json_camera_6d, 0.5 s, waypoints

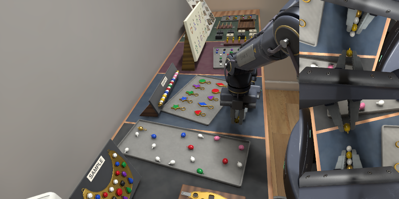R 344 63 909, -16 99 3, -87 -15 46, 15. L 309 74 846, 15 83 54, 92 8 -38, 15. Base. Camera 1440, -14 -84 -53
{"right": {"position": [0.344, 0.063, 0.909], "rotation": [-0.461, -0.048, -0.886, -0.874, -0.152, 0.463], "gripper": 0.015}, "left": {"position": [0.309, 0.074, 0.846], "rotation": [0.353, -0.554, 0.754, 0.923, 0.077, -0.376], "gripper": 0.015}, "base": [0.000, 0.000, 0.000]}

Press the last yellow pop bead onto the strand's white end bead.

{"right": {"position": [0.344, 0.063, 0.909], "rotation": [-0.461, -0.047, -0.886, -0.874, -0.151, 0.463], "gripper": 0.000}, "left": {"position": [0.321, 0.090, 0.874], "rotation": [0.445, -0.546, 0.710, 0.883, 0.134, -0.451], "gripper": 0.000}, "base": [0.000, 0.000, 0.000]}
